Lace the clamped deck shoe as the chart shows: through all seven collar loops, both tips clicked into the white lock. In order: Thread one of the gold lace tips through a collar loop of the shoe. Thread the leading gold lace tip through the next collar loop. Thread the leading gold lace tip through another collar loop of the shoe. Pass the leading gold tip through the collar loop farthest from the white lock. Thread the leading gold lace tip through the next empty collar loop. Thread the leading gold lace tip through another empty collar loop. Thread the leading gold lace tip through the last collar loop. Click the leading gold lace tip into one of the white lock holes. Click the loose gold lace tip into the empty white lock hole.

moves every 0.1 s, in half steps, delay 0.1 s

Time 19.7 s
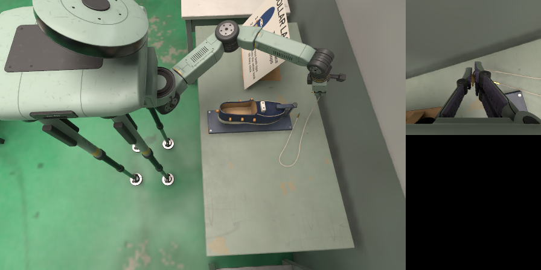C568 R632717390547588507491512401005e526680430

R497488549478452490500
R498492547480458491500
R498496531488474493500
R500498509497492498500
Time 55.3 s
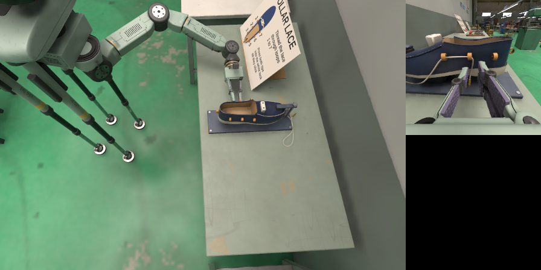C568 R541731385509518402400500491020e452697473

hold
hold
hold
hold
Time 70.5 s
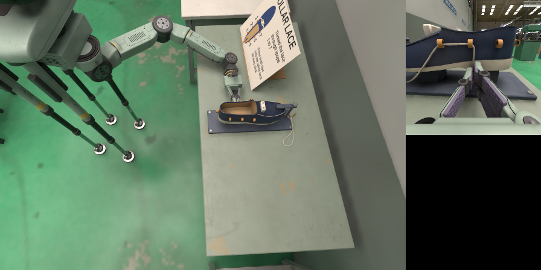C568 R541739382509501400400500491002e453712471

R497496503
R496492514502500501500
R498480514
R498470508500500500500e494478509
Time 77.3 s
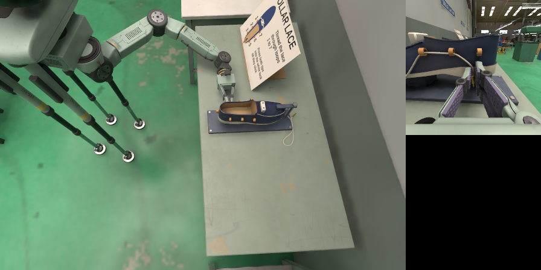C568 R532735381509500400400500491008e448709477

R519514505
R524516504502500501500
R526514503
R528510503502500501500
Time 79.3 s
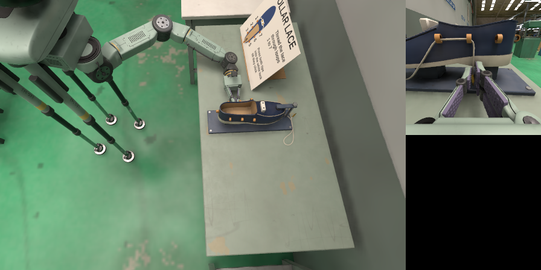C568 R541741383509505401400500491008e453711471

R499506502506500502504
R501510502510500503500
R501512502510500501500
R501514502510500501500
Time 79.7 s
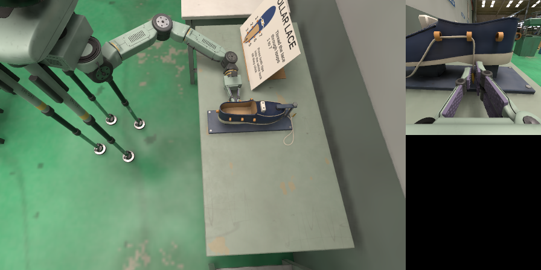C568 R541742383509509401400500491012e454709471

hold
R500502500
R501500496
R500500494e501492498
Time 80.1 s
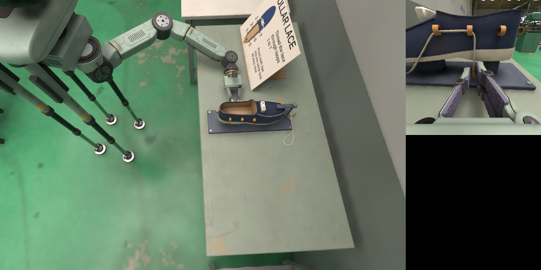C568 R541744383509513401400500491012e454708471

R500500492
R500502492
hold
hold
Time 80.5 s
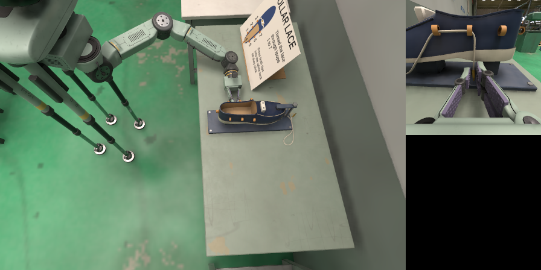C568 R541744383509512401400500491012e454707470

R501504498
R499504504
R499504502
R501502498
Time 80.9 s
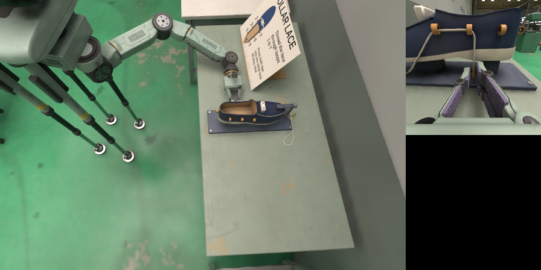C568 R541744383509513401400500491012e454708470

R500502494
R500502494
hold
hold
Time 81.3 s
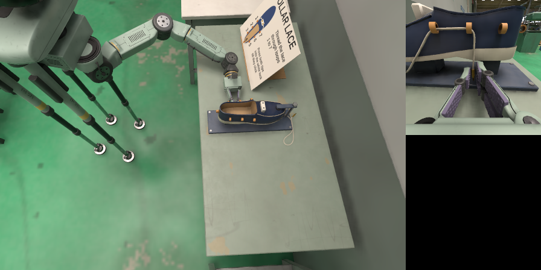C568 R541744382509513401400500491012e455708470

hold
hold
R500500500500500500488
hold
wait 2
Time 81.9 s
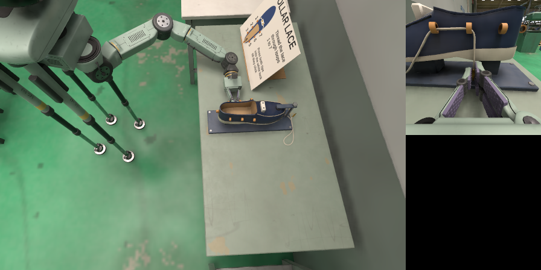C568 R541744382509513401400500491005e454708470

hold
hold
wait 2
R500500506
R499500510502500501500
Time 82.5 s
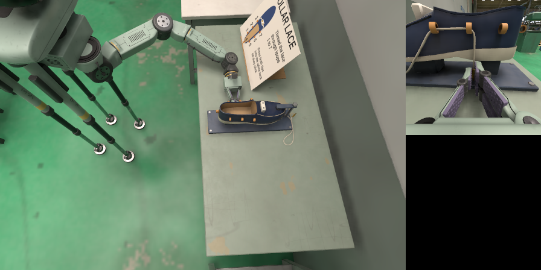C568 R541744382509513401400500491005e454708470

R499500510504500499500
R498500506506500500500
hold
R499502502502500501500
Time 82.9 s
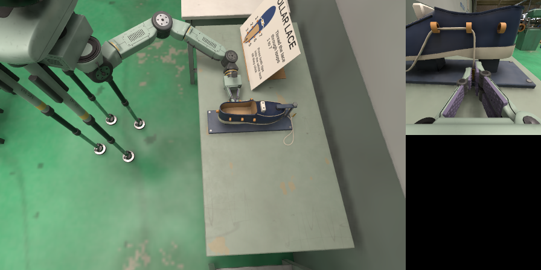C568 R541744384509516402400500491005e454706471

hold
R500504500
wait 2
R502502501502500501500
R500502500502500501510
R500500500502500501503
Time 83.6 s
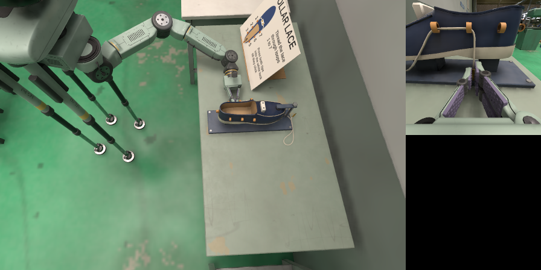C568 R541744384509516402400500491005e454706471

R500500500500500500500
R500496500496500499500
R500492500494500500500
R502490501492500500500
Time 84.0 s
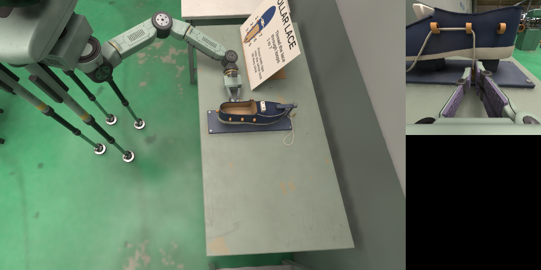C568 R541743384509514401400500491008e454707471

R501490498490500499500
R501492498490500499500
R500492500492500498500
R500494500
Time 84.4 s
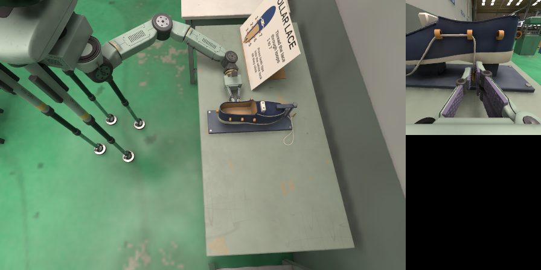C568 R541742383509508401400500491008e454710471

hold
hold
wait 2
R500506500510500503504
R499510502518500503500
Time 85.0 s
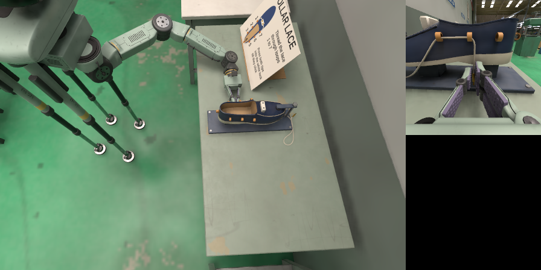C568 R541742383509508401400500491008e454709471

R499510502522500502500
R499508502522500502500e503448495
R499506502515500500500
R500502500506500500500
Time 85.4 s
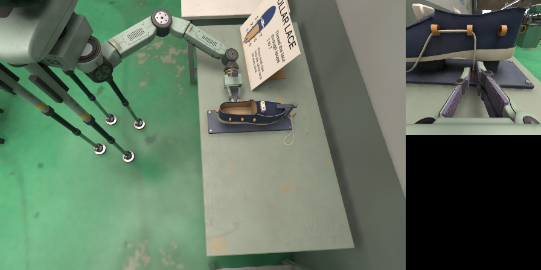C568 R541744384509523403400500491012e454700470

R501502496
R502500494
R500500494
R502500494
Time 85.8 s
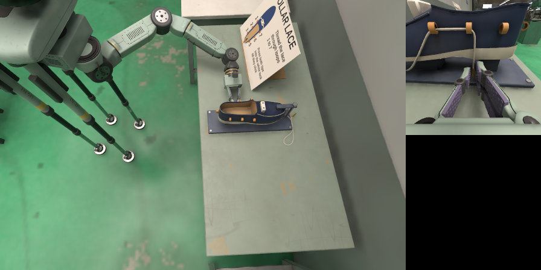C568 R541744383509525403400500491012e455700470

R502500494
R500500494
hold
hold
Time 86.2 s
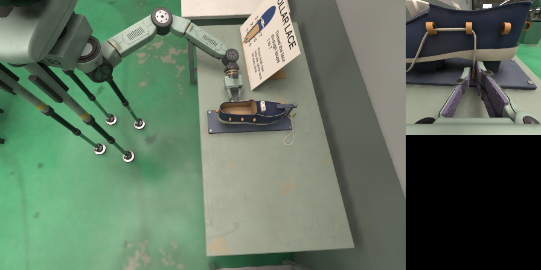C568 R541744382509525403400500491012e455700470

hold
hold
R500500500500500500488
hold
hold
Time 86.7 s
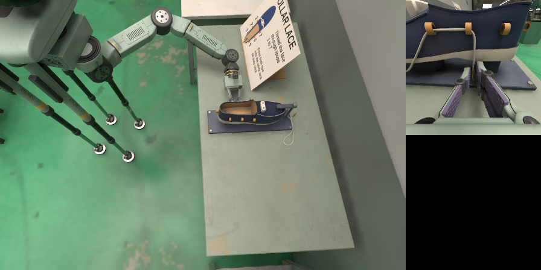C568 R541744382509525403400500491007e455700470

hold
hold
hold
hold
R499500504496504501500
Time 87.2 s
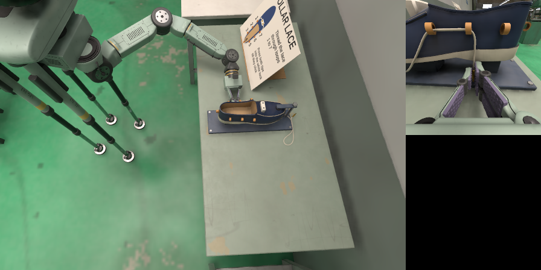C568 R541744382509525403400500491005e455700470

R494500507492508500500
R488500505490514499500
R485500502490518499500
R482500499490520499500
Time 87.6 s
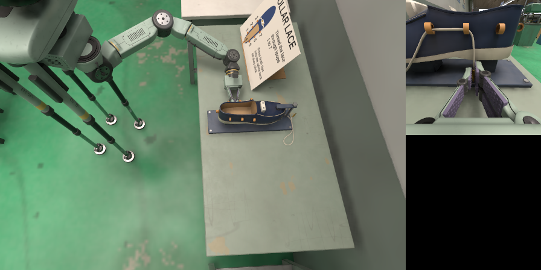C568 R539744383501519402400500499005e457705468

R482500497489520501500
R488500499494514500500
hold
R500500500
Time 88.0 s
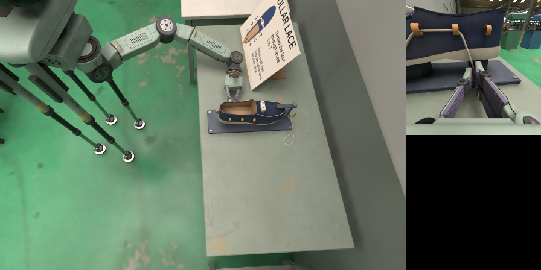C568 R536744383490513401401500510005e459708464

hold
R502502501
R500502500
R500502500
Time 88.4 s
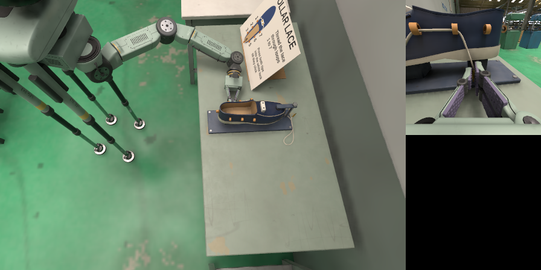C568 R536744383490514401401500510005e459708464

hold
hold
R500500500500500500510
R500500500500500500503
hold
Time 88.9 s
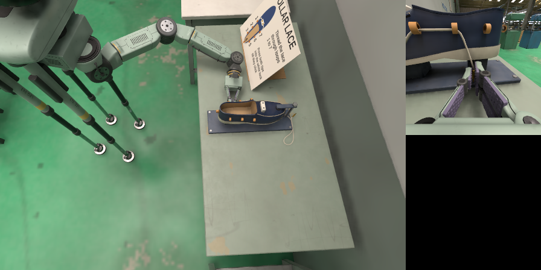C568 R536744383490513401401500510009e459708464

R500496500496500501500
R500492500491502502500
R500490500491502502500
R499490498492502500500
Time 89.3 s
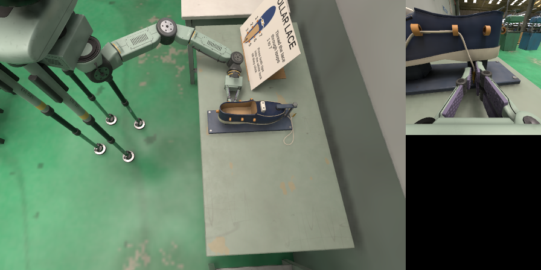C568 R536743383489510401401500511008e459710464

R499492498
hold
hold
hold
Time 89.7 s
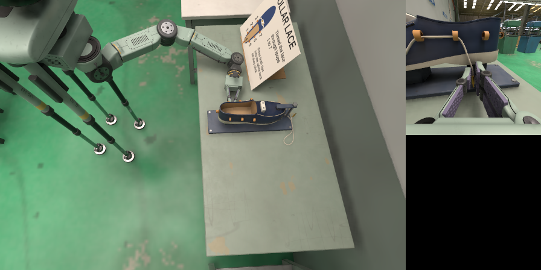C568 R536742382488507401401500512008e459711464

R501500502
R501500504
hold
R499500504
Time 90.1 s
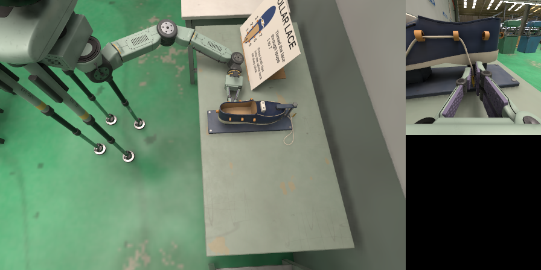C568 R536742383489507401401500512008e459711464

hold
hold
hold
hold
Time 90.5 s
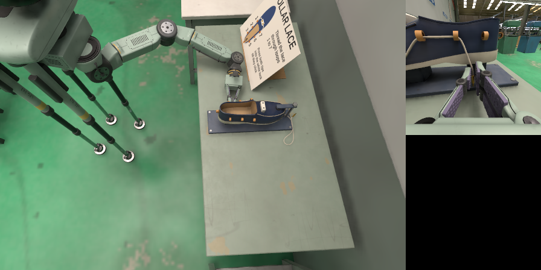C568 R536742383488507401401500512008e459711464

R500500500499500502492
hold
hold
hold
